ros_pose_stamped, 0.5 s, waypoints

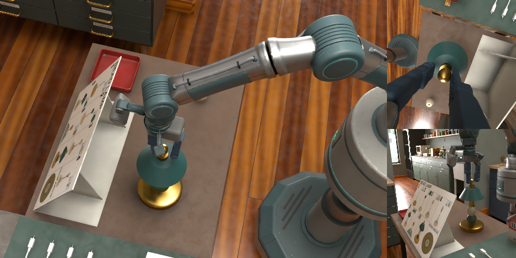R 528 484 1033, -1 0 -100, 93 37 -1, 37. Base. Camera 187 976 2241, 22 -43 -88, -81 -58 8
pose: {position: {x: 0.5280, y: 0.4836, z: 1.0334}, orientation: {x: -0.559, y: -0.829, z: 0.003, w: 0.002}}
gripper: {position: 0.0368}
base: {forward: 0.0000, left: 0.0000, turn_left: 0.000}

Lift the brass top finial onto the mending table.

pose: {position: {x: 0.5260, y: 0.4747, z: 1.0332}, orientation: {x: -0.791, y: -0.612, z: 0.005, w: 0.001}}
gripper: {position: 0.0208}
base: {forward: -0.0002, left: -0.0005, turn_left: 0.000}
